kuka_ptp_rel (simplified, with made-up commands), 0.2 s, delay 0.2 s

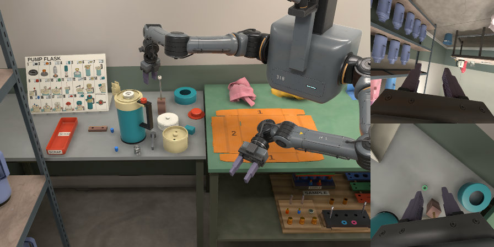R joints 100 28 94 96 66 5 60, 171 -750 905, -10 -22 -97, -99 11 7, 43. L joints 71 28 -98 117 -9 -89 106, 537 20 924, 92 0 -39, 0 100 0, 49. Torso joints 335. Base. Camera 1463 543 1876, -63 -52 -57, -62 78 -3

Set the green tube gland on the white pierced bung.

R: PTP_REL {A1 -2.93, A2 4.26, A3 6.09, A4 -6.77, A5 0.02, A6 0.62, A7 -1.16}
L: PTP_REL {A1 0.05, A2 0.11, A3 0.00, A4 0.02, A5 -0.02, A6 0.09, A7 -0.01}
